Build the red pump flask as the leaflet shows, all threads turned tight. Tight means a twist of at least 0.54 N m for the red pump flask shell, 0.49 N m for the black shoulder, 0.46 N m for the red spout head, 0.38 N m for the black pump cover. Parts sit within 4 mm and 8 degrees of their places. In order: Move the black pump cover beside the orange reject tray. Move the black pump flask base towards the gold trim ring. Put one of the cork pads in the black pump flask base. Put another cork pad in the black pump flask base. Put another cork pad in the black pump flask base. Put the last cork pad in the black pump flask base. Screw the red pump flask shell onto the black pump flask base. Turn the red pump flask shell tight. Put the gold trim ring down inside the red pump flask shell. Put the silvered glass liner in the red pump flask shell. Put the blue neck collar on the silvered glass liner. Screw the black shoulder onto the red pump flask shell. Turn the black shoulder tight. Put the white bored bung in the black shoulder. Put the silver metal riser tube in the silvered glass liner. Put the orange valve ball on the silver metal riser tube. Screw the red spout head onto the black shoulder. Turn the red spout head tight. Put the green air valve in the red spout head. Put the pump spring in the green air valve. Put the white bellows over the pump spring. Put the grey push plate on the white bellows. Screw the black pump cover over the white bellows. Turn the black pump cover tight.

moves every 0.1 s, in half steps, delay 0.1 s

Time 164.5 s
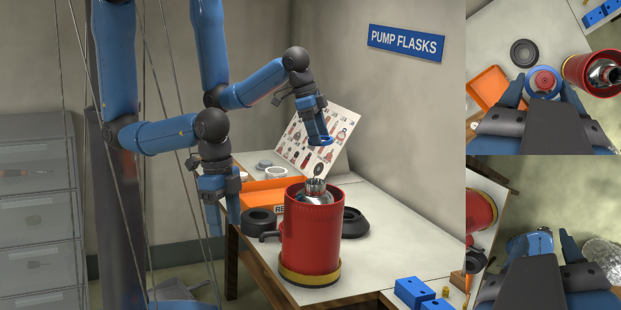C519 R497637503514599490444500417060e430598558 L559615585531594486454502411069e490596643

L480518389503528507500
L478518390503530507500
L478518390503530507500
L479516393501528506500
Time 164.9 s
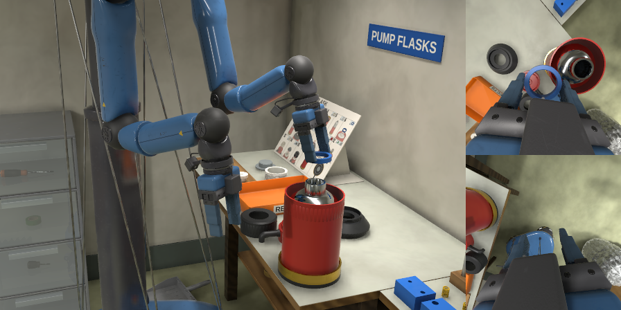C519 R497637503514599490444500417060e430598558 L555619565524596483438502421069e496592630

L482512411501524506500
L485510437501518506500
L492504467
L499500490
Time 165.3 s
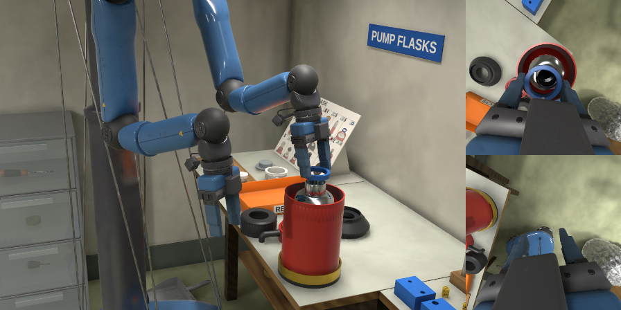C519 R497637502514599490444500417060e430598558 L552621547517597482427500432069e499588621

hold
hold
hold
hold
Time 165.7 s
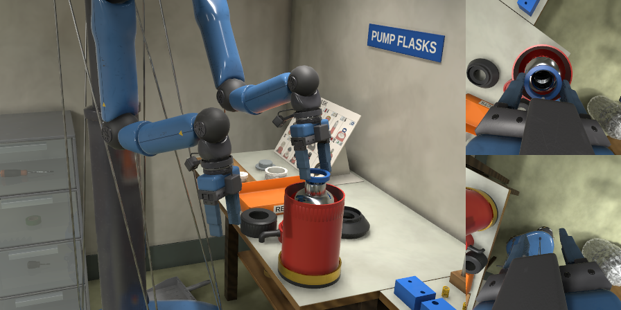C519 R497637503514599490444500417060e430598558 L552621547517597481427500432069e499588621

hold
L501502498
L501506498
L500508500
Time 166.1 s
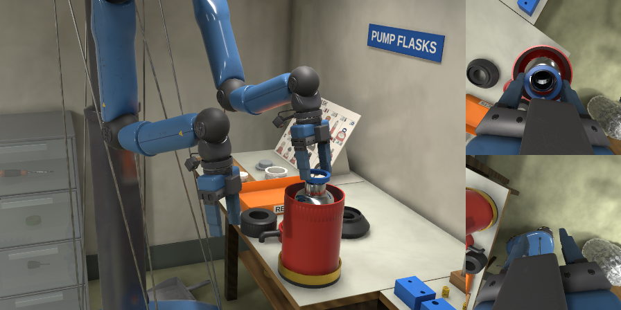C519 R497637502514599490444500417060e430598558 L552622547517597481427500432069e499588621

L499508502
L500510500
L500510500
L500510500
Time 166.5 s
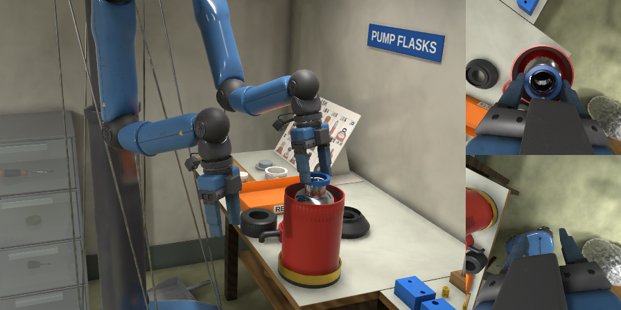C519 R497637503514599490444500417060e430598558 L552624547517597481427500432069e499588622

L500508500
L500508500
L499510502
L499510502
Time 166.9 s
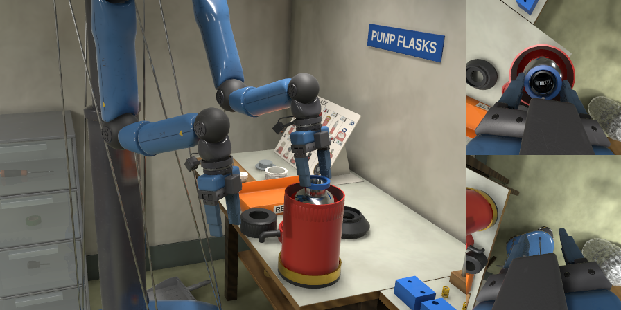C519 R497637503514599490444500417060e430598558 L552627547517597481427500432069e499589622

L500508500
L500508500
L500510500
L500510500
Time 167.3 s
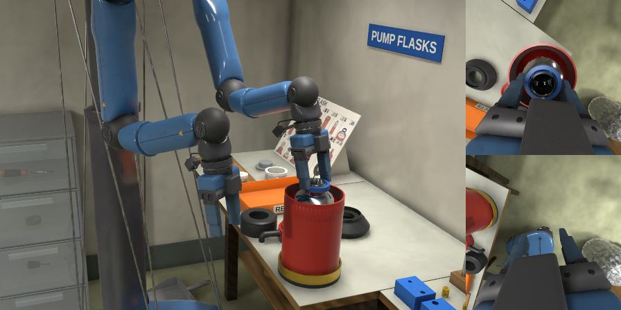C519 R497637502514599490444500417060e430598558 L552629547517597481427500432069e498589622

L499510502
L499510502
L500510500
L500508500
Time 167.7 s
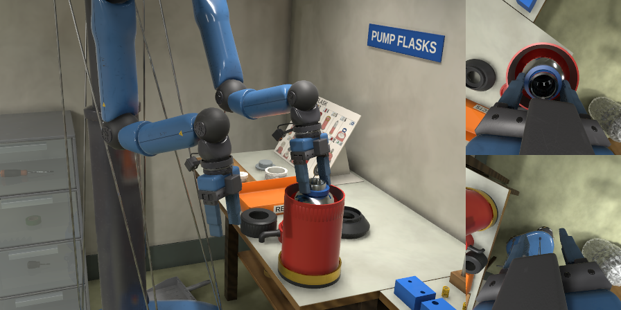C519 R497637503514599490444500417060e430598558 L552631547517597481427500432069e498589623

L500506500
hold
hold
L500500500
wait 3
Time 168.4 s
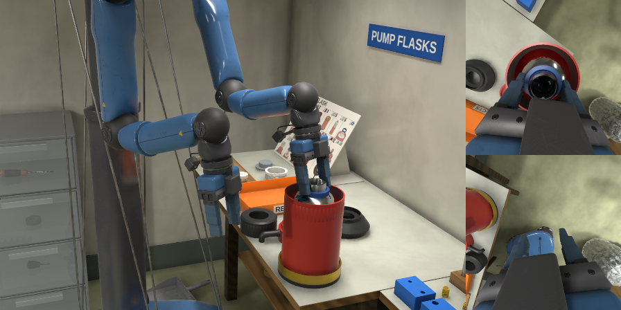C519 R497637503514599490444500417060e430598558 L552631547518597481427500432069e498589623

L500500500500500500511
hold
hold
hold
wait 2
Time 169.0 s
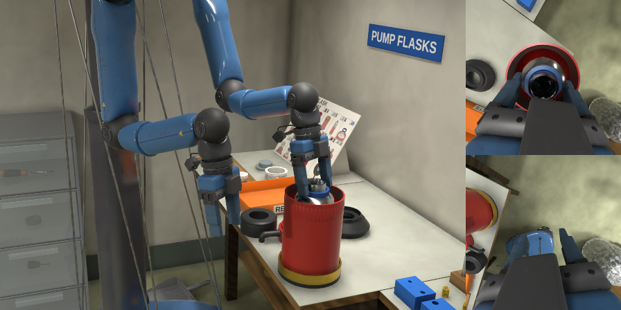C519 R497637502514599490444500417060e430598558 L552631547517597481427500432080e498589623

L500490500
L499472502
L499452502
L501434503502496501497
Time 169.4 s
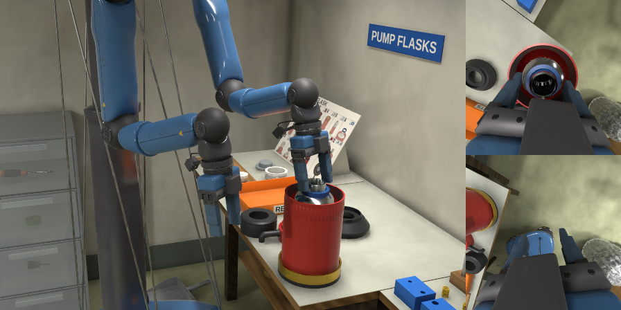C519 R497637503514599490444500417060e430598558 L552626547517597481427500432080e499589622

L513436517502486504500
L540462546504472505500
L560488570505464508500
L568498580505460508500
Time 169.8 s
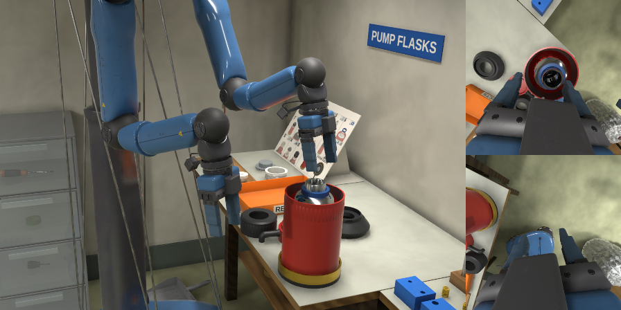C519 R497637502514599490444500417060e430598558 L562617558516598488443499418077e503587622

L568502580504460505491
L564510579504458505500
L557522580505458508497
L549538577505460508500
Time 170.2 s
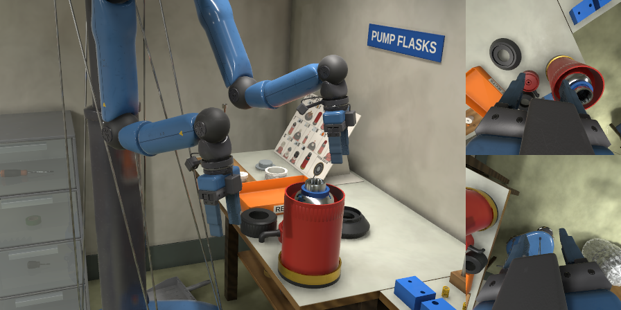C519 R497637503514599490444500417060e430598558 L574619574514599495468499405065e508587627

L540554572502464508496
L532566567500466507500
L525576562500468507497
L518580558501470506500
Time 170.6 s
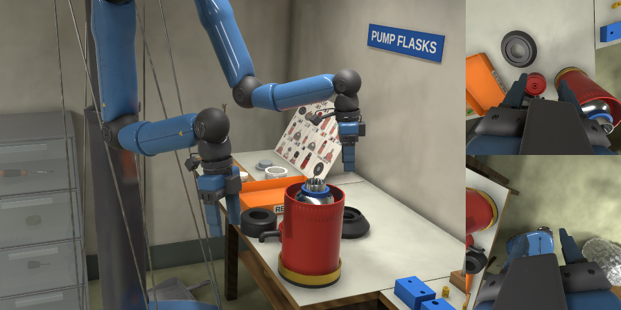C519 R497637503514599490444500417060e430598558 L582636590508600499497499400058e510588633

L515580556500470504497
L515582556499470506500
L515582556500470507497
L516580554500472507500
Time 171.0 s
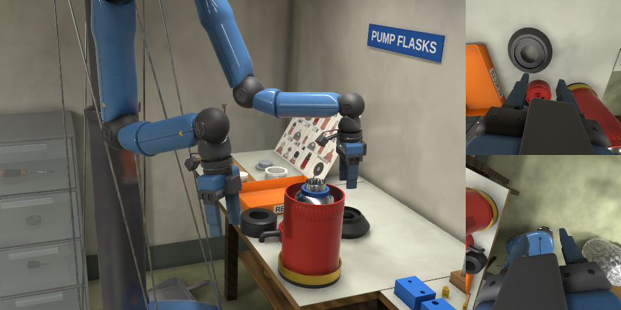C519 R497637503514599490444500417060e430598558 L584652601504600500518499402052e511589637

L516574550500474504500
L511558540500478504500
L508536526501486503500
L504516512500494500500
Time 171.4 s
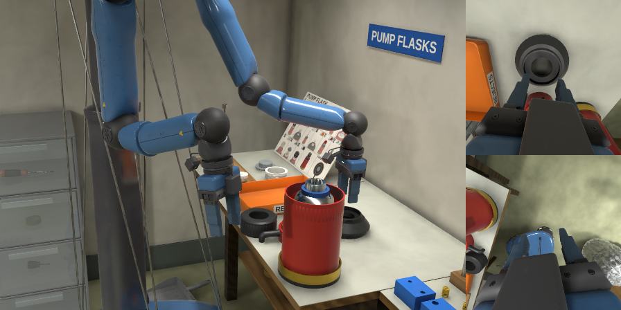C519 R497637503514599490444500417060e430598558 L587665610500600500533500406052e515588639

L499504502500498500497
L498498499500500500497
L500498500500500500497
L500500500500500500497
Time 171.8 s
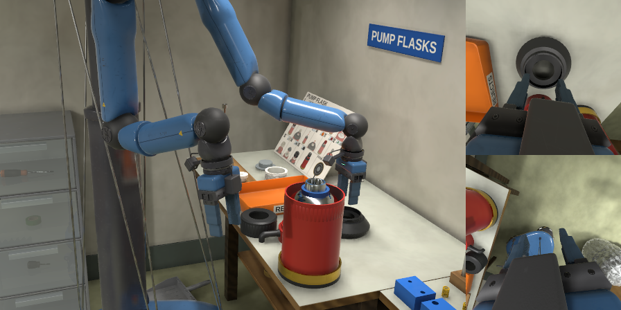C519 R497637502514599490444500417060e430598558 L587665610500600500534500406052e515587639

L500500500500500500497
hold
hold
L500516500
L500536500
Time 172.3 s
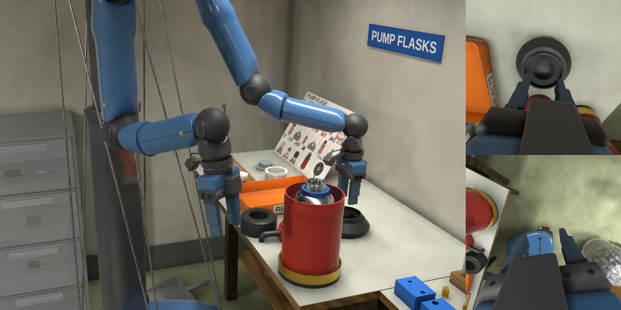C519 R497637503514599490444500417060e430598558 L587666610500600500534500406049e516587639

L500542500
L500542500500500500530
L498538499
L500530500
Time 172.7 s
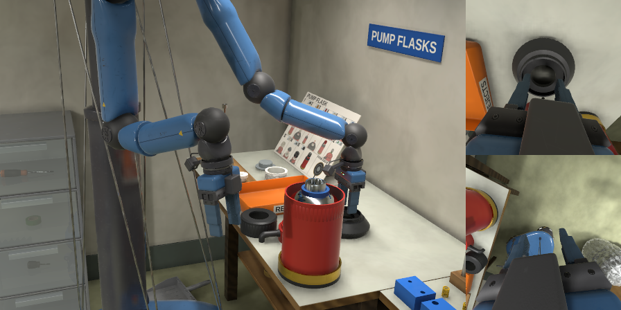C519 R497637503514599490444500417060e430598558 L587675610499600500534500406049e520585638

L500516500
L499508502
hold
hold
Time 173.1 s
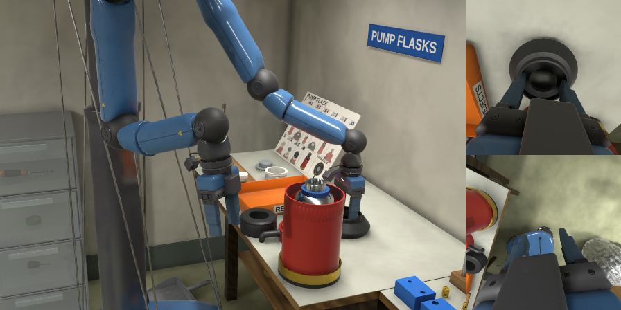C519 R497637503514599490444500417060e430598558 L587677610500600500534500406066e521584637

hold
hold
hold
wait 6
L497490501
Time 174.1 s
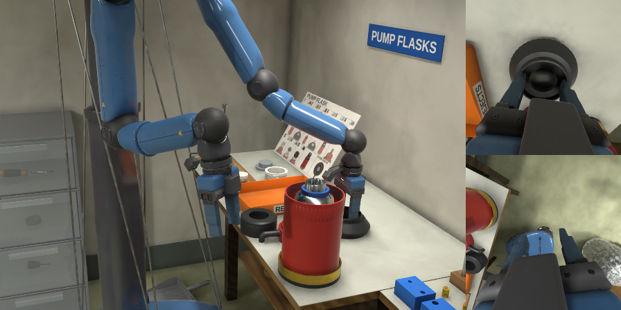C519 R497637503514599490444500417060e430598558 L587677610500600500534500406066e521584637

L497474501
L502462501
L499464502
L498478499
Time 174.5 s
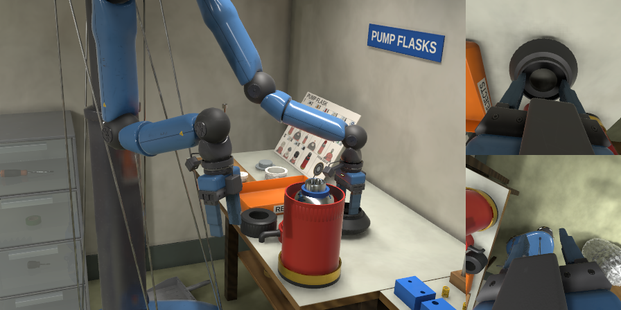C519 R498637503514599490444500417060e430598558 L587672610500600500534500406066e517586639

L498492499
hold
hold
hold
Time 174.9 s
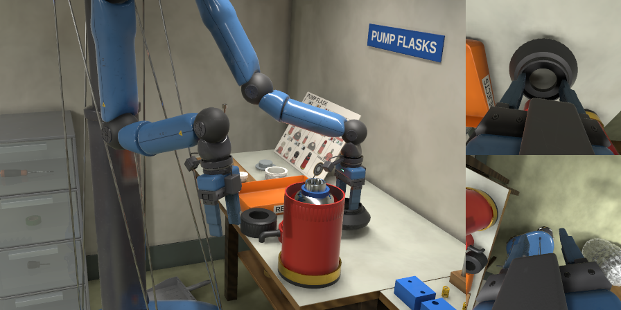C519 R497637502514599490444500417060e430598558 L587670610500600500534500406066e517587639

R499498502 L500496500
R497486501e500486500 L500486500e497488501
R498470499e500470500 L499470502e497470501
R500458500e501458498 L500456500e497460501
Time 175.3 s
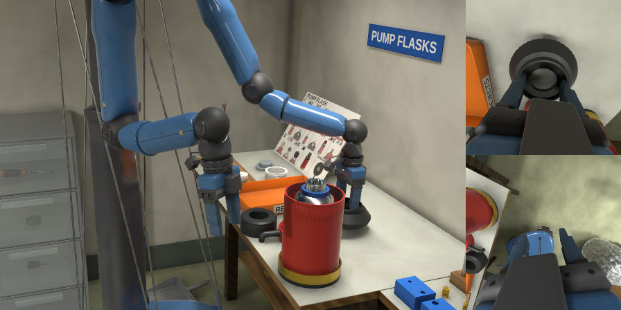C519 R497634502514599490444500417060e430595558 L587667610500600500534500406066e517584639

R500454500e501458498 L500452500e497460501
R500456500e500460500 L500458500e497462501
R500468500e499462502 L500470500e500460500
Re499478502 L500486500e501476498
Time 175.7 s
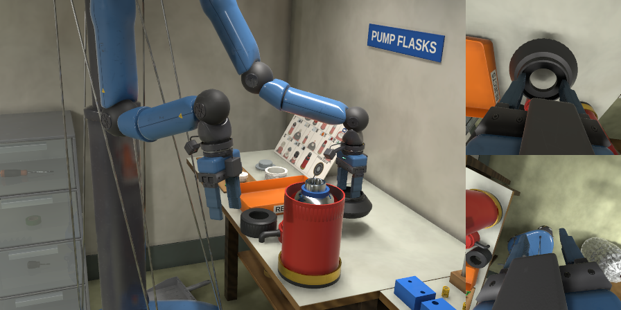C519 R497625502514598490444500417060e430586558 L587659610500600500534500406066e517575639

Le500494500
hold
hold
hold
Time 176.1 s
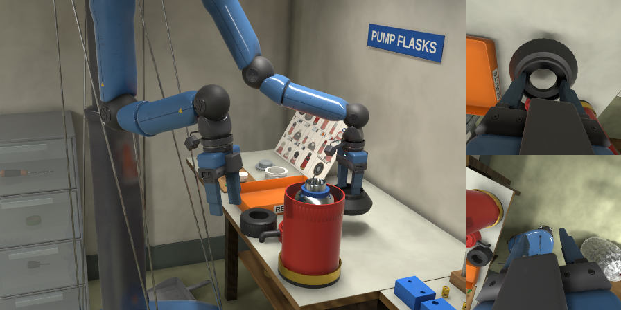C519 R497625503514599490444500417060e430586558 L587658610500600500534500406066e517574639

hold
L491476488500490500500
L484454473500476500500
L478434463500464500500
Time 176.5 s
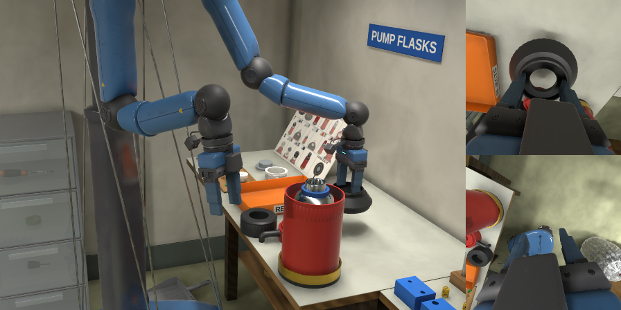C519 R498625503514599490444500417060e430586558 L585651606500600500545500411066e515575639

L473422455500456500500
L472416450500454500500
L471416452500454500500
L471416452500454500500
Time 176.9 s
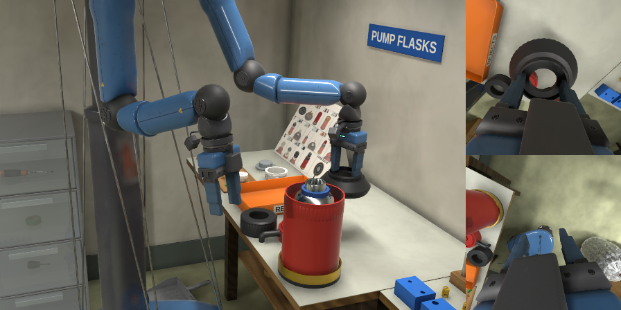C519 R497625502514599490444500417060e430586558 L579633596500600500573500432066e510577636

L471416452500452500500
L472414450500452500500
L475414449497454498500
L476414448484454488500
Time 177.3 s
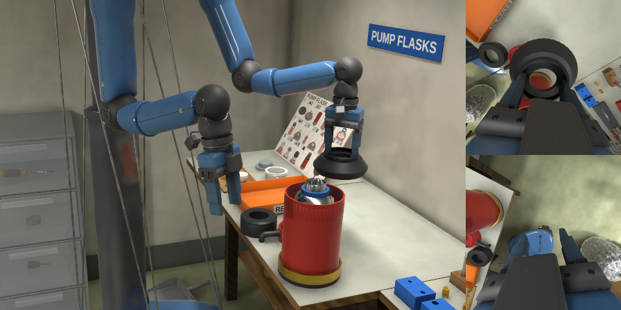C519 R497625502514599490444500417060e430586558 L573614585503600498592496462066e509576632

L476420443476452478500
L467446435481454486500
L457476424489458498500
L453502417500460507500
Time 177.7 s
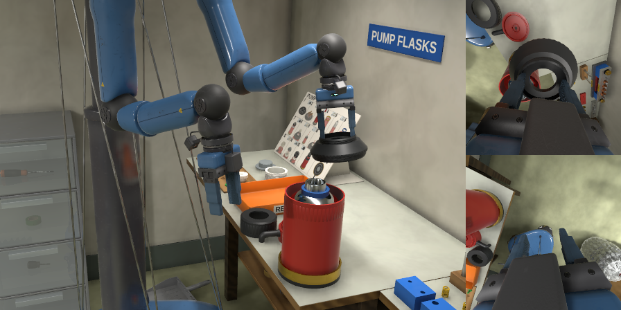C519 R497624503514599490444500417060e430586558 L565605570513599490599486496066e505577629

L451516416508460514500
L448518416508462517500
L450516422508464517500
L459512437506470513500
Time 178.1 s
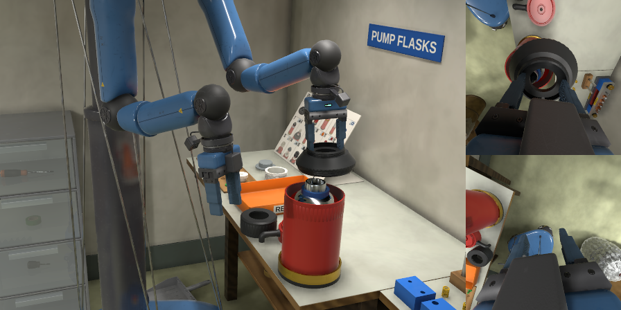C519 R498625502514599490444500417060e430586558 L555609552503600499597498523066e506571616

L469508455504478509500
L483504478502488504500
L494500494
hold
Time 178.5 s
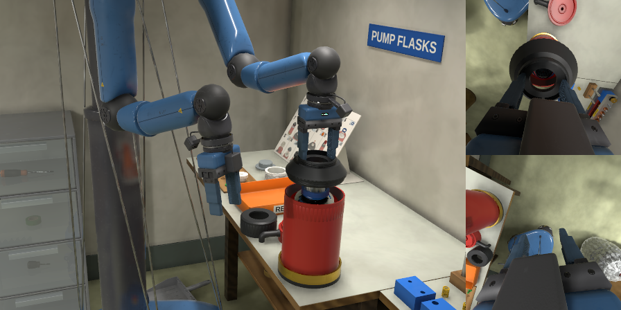C519 R497625502514599490444500417060e430586558 L551610547500600501595499531066e507568611

hold
hold
hold
L502498501
hold
